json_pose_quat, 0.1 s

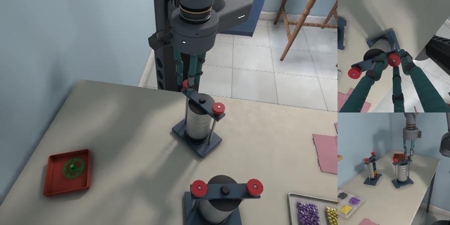R 344 -278 224, -1 -1 -100, -86 -51 1, 37. Base. Camera 668 -539 657, -50 30 -81, 54 84 -2
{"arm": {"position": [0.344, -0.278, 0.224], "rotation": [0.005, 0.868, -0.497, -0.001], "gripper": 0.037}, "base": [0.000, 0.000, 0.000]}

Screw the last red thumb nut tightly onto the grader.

{"arm": {"rotation": [0.005, 0.867, -0.498, -0.001], "gripper": 0.020}}
